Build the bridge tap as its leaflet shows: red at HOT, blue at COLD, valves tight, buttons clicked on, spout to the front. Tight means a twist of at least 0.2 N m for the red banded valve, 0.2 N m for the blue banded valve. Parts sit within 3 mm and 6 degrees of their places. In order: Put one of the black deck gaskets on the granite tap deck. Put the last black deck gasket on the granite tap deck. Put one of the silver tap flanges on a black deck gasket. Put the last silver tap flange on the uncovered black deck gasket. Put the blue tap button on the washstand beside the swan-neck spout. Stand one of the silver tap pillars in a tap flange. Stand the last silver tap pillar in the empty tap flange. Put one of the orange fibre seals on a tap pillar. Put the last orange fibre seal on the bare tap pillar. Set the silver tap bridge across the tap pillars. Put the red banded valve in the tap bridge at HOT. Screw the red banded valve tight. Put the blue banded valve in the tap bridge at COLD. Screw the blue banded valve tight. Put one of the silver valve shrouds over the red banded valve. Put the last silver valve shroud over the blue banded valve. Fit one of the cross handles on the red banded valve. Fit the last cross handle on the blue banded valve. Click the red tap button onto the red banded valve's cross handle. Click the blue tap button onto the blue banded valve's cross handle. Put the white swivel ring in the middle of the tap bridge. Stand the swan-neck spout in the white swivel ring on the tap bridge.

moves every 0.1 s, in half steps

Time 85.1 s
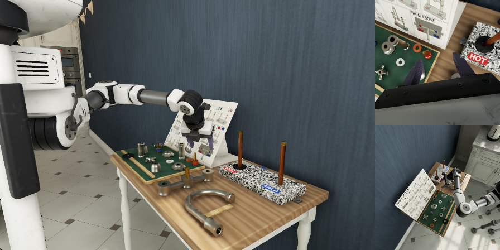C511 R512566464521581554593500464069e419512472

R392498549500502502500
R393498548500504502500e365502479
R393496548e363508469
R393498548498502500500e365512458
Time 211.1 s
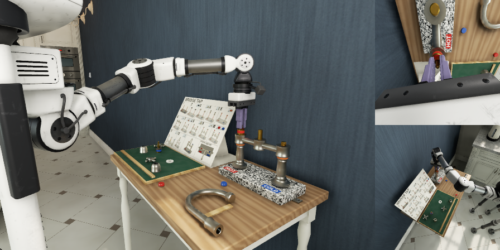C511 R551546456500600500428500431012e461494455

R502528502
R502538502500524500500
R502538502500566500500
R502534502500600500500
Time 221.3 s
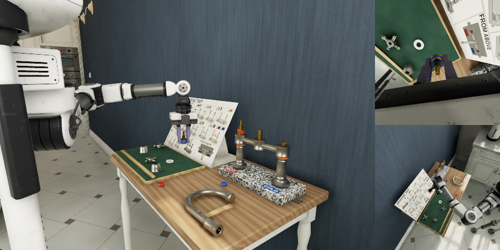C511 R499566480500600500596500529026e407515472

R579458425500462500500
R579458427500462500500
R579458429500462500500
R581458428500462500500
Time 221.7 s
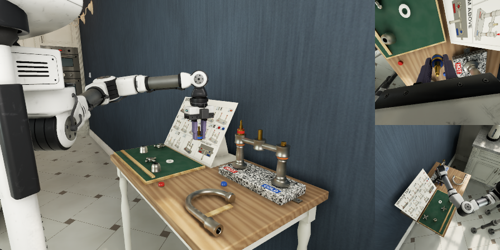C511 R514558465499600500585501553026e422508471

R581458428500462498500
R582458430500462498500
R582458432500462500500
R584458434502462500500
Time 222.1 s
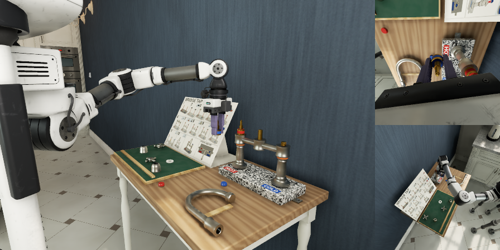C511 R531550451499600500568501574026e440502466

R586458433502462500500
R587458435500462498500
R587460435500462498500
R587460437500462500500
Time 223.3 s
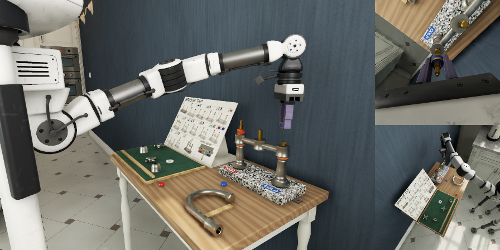C511 R576539419499600500506500600026e488497429

R502526498
R500510500
hold
hold
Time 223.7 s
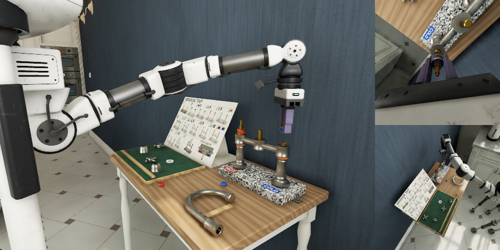C511 R576541419500600500507500600026e488498430

R500516500500500498500
R498530500
R498538502
R500534502
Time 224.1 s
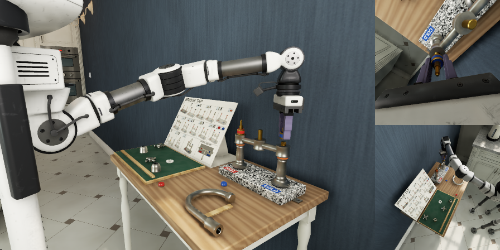C511 R576547419501600500507500600026e487500432

R500528500
R500520498
R500510500500500498500
hold
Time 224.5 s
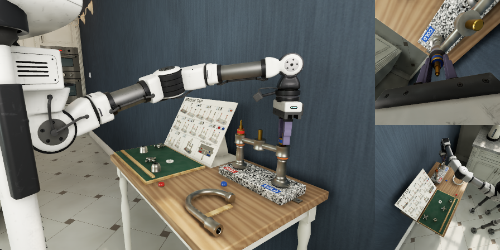C511 R576550419501600500507500600026e487502434

hold
R500502502500542500500
R500502502500586500500
R500502502500610500500
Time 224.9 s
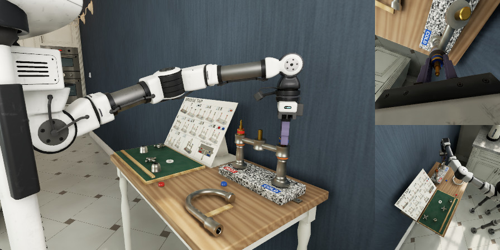C511 R576550419501600500543500590026e487503434

R500502502500612498500
R500502502500612498500
R500502502500612500500
R500502502502612500500
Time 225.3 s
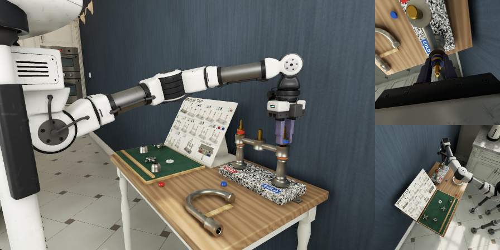C511 R576550418501600500594499534026e487504435

R500502502502612498500
R500502502502612498500
R500502502502612498500
R502502502500612500500
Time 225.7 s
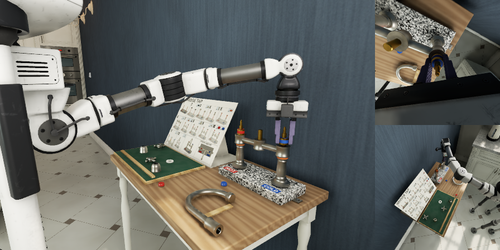C511 R576550418501600500591499458026e487506435

R502502502500612500500
R502502502500612498500
R500502502502612498500
R500502502500612498500
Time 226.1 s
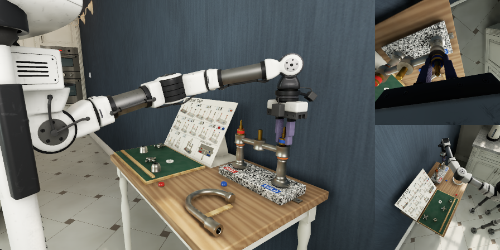C511 R576550419501600500535500406026e488507435

R502502502500606498500
R502502502500568498500
R502502502500528498500
hold
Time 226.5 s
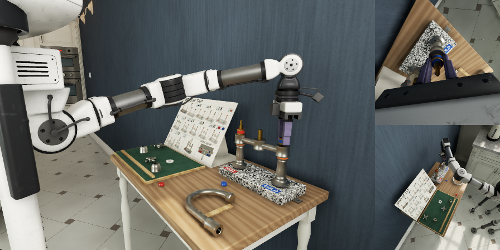C511 R576550419501600500495500400026e488508435

hold
R502502502500500500510
R502502502500500500509
hold
hold
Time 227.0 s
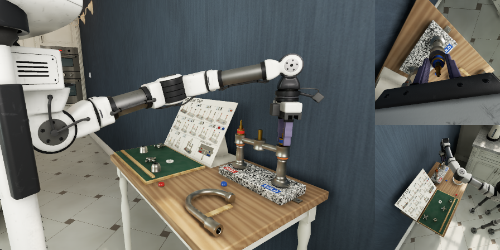C511 R576550419501600500495500400036e488508435

R500500500500490500500
R500500500500452500500
R500500500500410500500
R500500498500386500500
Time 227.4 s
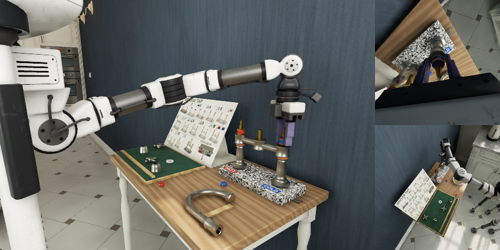C511 R576550419501600500525500403035e488507435

R500500500500382500500
R500500500500380500500
R500498500498380500500
R500498500498380500500
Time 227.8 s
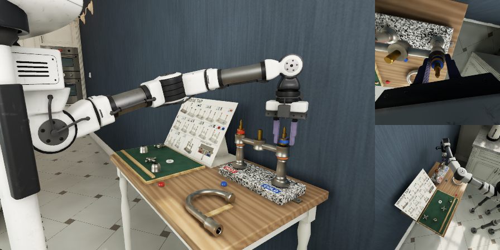C511 R576550419501600500588499453035e487506435

R500500500500380500500
R500500500500380500500
R500500498500382500500
R500500500498382500500
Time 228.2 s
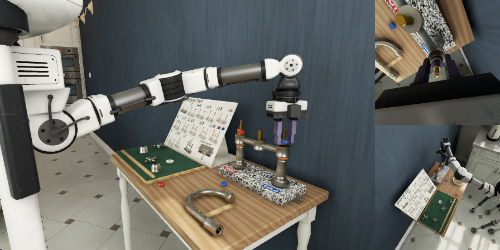C511 R576550419501600500594499534035e487505435

R500500500498380500500
R500500500500380500500
R500500500500380502500
R500500500500380500500
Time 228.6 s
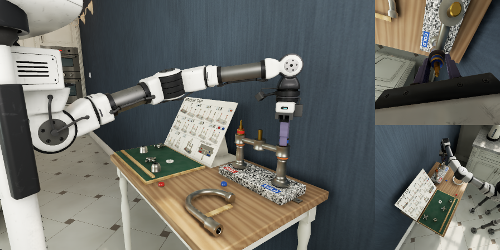C511 R576550419501600500538499592035e487503434

R500500500498380500500
R500500500500380500500
R500500500500380500500
R500498500500382500500
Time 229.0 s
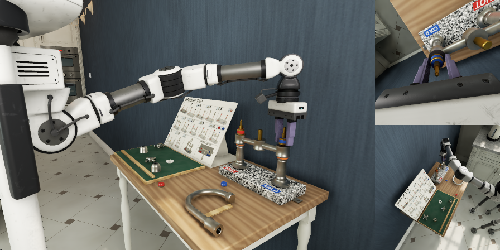C511 R576550419501600500457500590035e487501434

R500498500498380500500
R500500500498380500500
R500500500500380500500
R500500500500380502500
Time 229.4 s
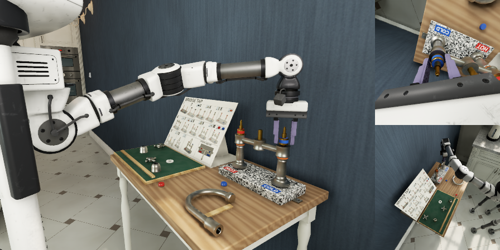C511 R576550419501600500404501529035e486499434

R500500500498380502500
R500502500498380500500
R500500500500382500500
R500498500500382500500
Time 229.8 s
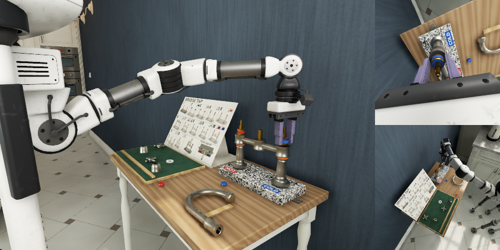C511 R576550419501600500414501448035e486497433

R500498498500388500500
R500500500500426500500
hold
hold
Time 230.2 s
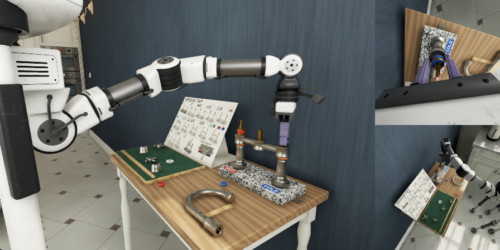C511 R576550419502600500453501412035e486495432

R500500500500500500465
hold
hold
hold
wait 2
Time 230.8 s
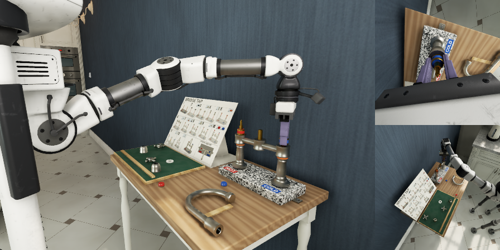C511 R576550419501600500453501412026e485495432

R500500502500508500500
R500500502500546500500
R500500502500588500500
R500500502500614500500
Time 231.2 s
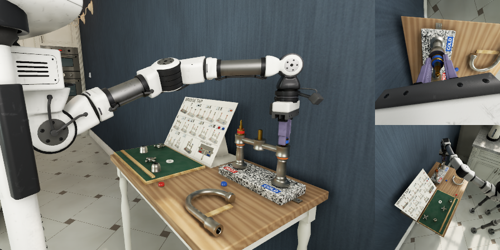C511 R576550419501600500429501430026e486496432

R500500502500620500500
R500500502502620500500
R500500502502620500500
R500500502500622498500
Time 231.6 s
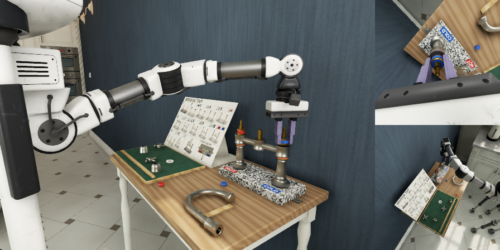C511 R576550418501600500400501505026e486499433

R502500502500622498500
R503500504500620498500
R502500502502620498500
R503500504502620498500
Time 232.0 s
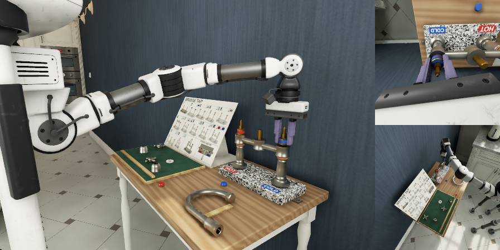C511 R576550418500600500437500578026e487501434

R502500502500620498500
R502500502500620498500
R502500502500622498500
R502500502500622498500
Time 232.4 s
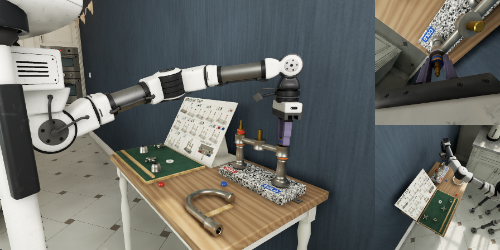C511 R576550419500600500516500599026e487503434

R502500502500620498500
R502500502500620498500
R502500502500620498500
R502500502500622498500
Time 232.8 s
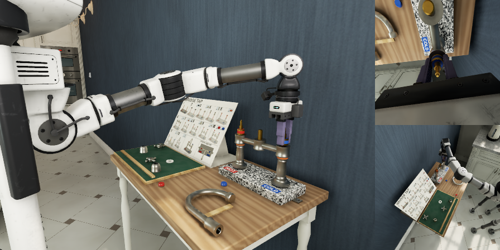C511 R576550419501600500584499555026e487505435

R502500500500622498500
R502500500500620498500
R502500500500620498500
R502500500500620498500
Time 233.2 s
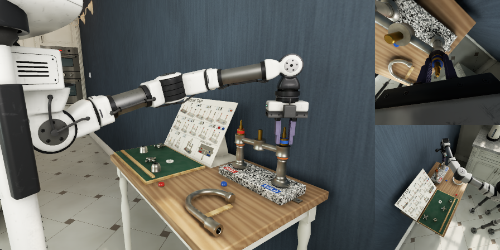C511 R576550419501600500597499474026e488507435

R500500500500620498500
R500500500500620498500
R500500500500620498500
R500498500500620498500
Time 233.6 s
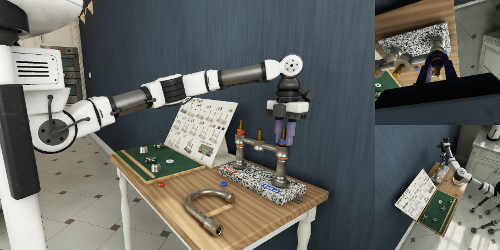C511 R576550419501600500546500411026e488508435

R500498502500614498500
R500498502500574500500
R500498502500530500500
hold
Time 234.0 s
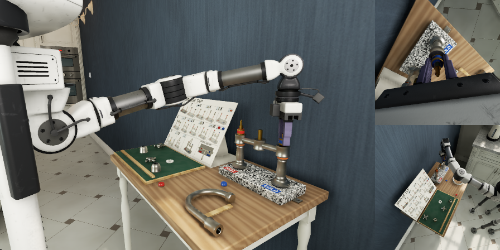C511 R576550419501600500493500400026e488508435

hold
R500498502500500500510
R500498502500500500509
hold
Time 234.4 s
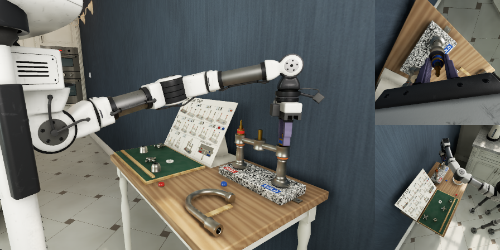C511 R576550419501600500493500400035e488508435

hold
R500500498500492500500
R500500498500452500500
R500500500500410500500
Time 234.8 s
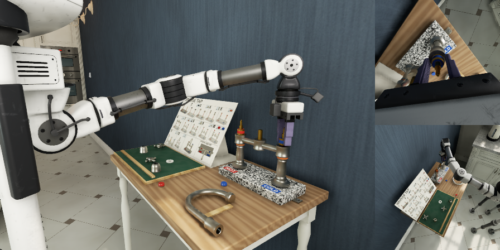C511 R576550419501600500514500401035e488508435

R500500500500386500500
R500500500498380500500
R500500500498380500500
R500500502500380500500
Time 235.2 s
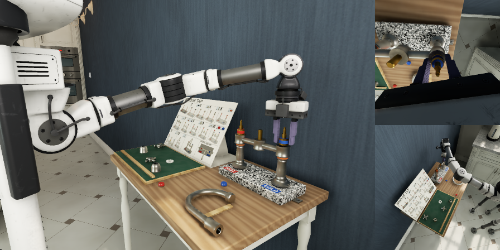C511 R576550419501600500582499443035e488507435

R500500500500380500500
R500500498500380500500
R500500500498380500500
R500500500498380500500
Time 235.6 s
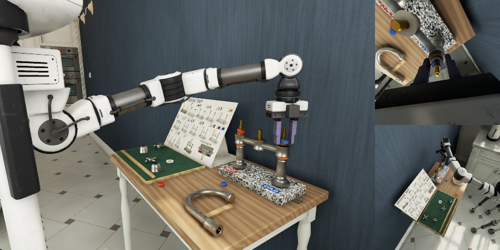C511 R576550419501600500597499523035e487506435

R500500500500380500500
R500500500500380502500
R500500500500380500500
R500500500498380500500
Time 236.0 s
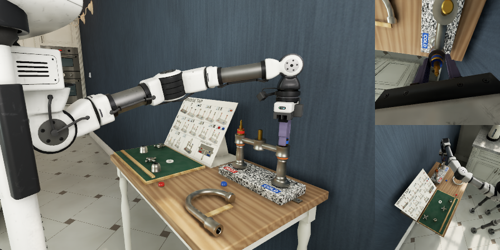C511 R576550419501600500548499588035e487504434

R500500500498380500500e495482497
R500500500500380500500
R500500500500380500500
R500498500500380500500
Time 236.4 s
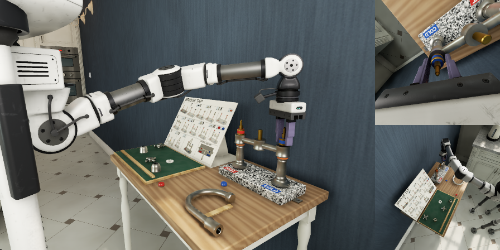C511 R576550419501600500467501595035e486501434

R500500502498380500500
R500500498498380500500
R500500500500380502500
R500498500500380502500
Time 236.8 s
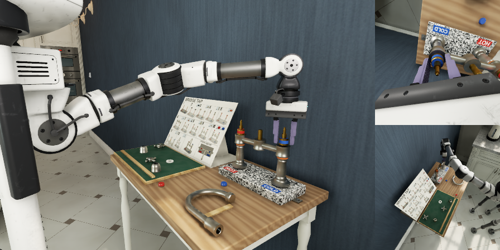C511 R576550419501600500408501539035e486499433

R500500500500380500500
R500500500500380500500
R500500500500380500500
R500498500498380500500
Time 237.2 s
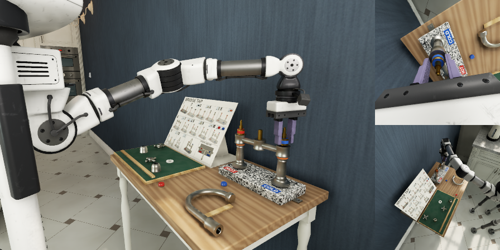C511 R576550419501600500409501458035e486497432

R500500500498380500500
R500500500498388500500
R500500498500426502500
R500500498
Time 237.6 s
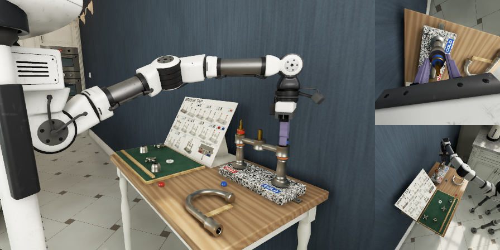C511 R576550419501600500453500412035e486495431

hold
R500502502500500500465
R500500500
hold
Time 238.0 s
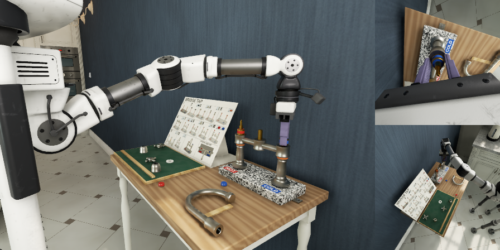C511 R576550419501600500453500412027e486495431

hold
hold
hold
R500500502500508500500
R500500502500546498500
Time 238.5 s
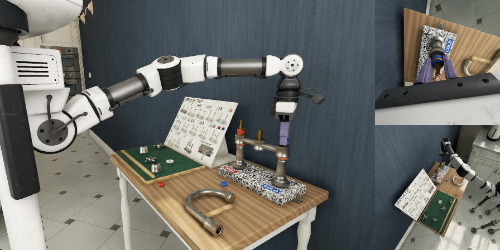C511 R576550419501600500449500414026e486495431

R500500502500590498500
R500500502502614500500
R500500502502620500500
R500500502502620498500
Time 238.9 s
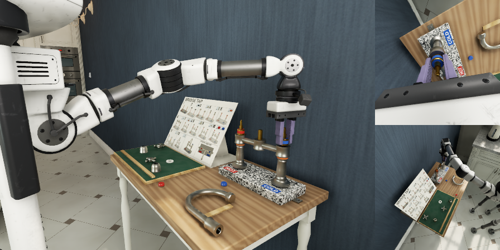C511 R576550418500600500403500474026e486497432

R500500502500620498500
R502500502500620498500
R502500502500620498500
R503500504500620498500
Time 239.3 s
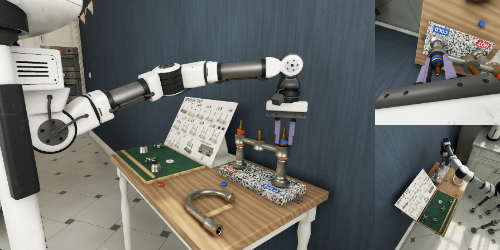C511 R576550418500600500416500555026e486500433

R503500504500620498500
R503500504500620498500
R502500502500620498500
R502500502500620498500
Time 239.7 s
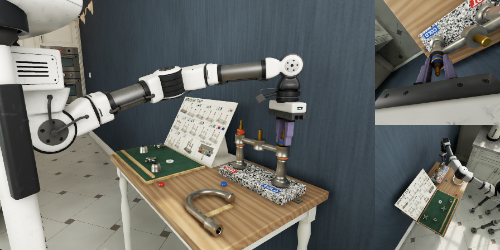C511 R576550419500600500484500599026e487502434

R502500502500620498500
R502498502500620498500
R502498502500620498500
R502498502498620498500
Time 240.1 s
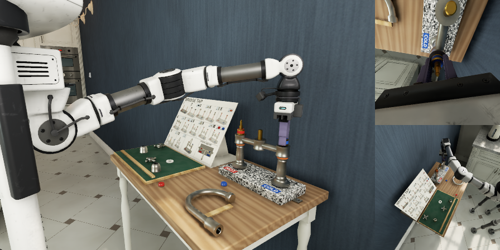C511 R576550419501600500563499578026e487504434

R502498502500620498500
R502498502500620498500
R502498500500620498500
R502498500500620498500
